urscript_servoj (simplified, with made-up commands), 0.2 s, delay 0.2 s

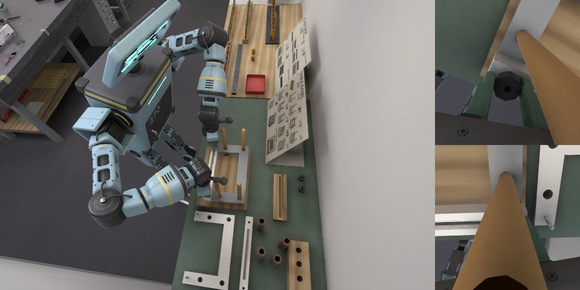R joints 119 56 -111 112 -87 78 31, 434 -286 141, 0 0 -100, 40 -92 0, 31. L joints 135 -3 -125 100 -59 53 107, 380 -42 141, 0 0 -100, 40 -92 0, 31. Torso joints 488. Base. Camera 678 -568 1084, -25 46 -85, 94 34 -9
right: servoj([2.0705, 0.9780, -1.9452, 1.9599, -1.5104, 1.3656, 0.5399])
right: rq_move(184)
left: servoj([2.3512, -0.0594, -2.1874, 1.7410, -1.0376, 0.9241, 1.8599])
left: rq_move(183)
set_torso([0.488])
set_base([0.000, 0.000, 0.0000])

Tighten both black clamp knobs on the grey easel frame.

right: servoj([2.0841, 0.9746, -1.9600, 1.9578, -1.5017, 1.3608, 1.3956])
right: rq_move(255)
left: servoj([2.2533, 0.0049, -2.0799, 1.7407, -1.1719, 1.0403, 1.0692])
left: rq_move(255)
set_base([0.000, 0.000, 0.0003])
